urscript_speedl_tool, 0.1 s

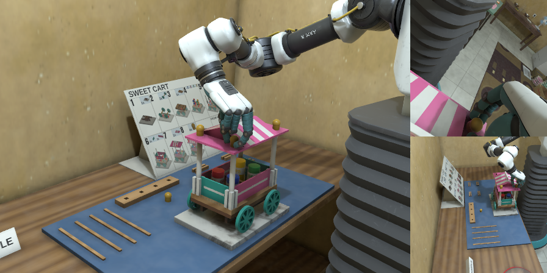R 77 348 938, 0 100 0, 75 0 -66, 17, tips 15 30 124, 23 63 126, 7 62 125, -10 43 56, -22 42 51. Base. Camera 617, 1 34 94, 100 -3 0

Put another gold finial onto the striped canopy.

speedl(in_tool([0.000, 0.000, 0.000, 0.00, 0.00, 0.00]), a=5)
rq_move(184)
set_thumb([0.000, 0.000, 0.000])
set_index([0.000, 0.000, 0.000])
set_middle([0.000, 0.000, 0.000])
set_ring([0.000, -0.002, 0.012])
set_little([0.000, -0.001, 0.016])
set_base([0.000, 0.000, 0.00])
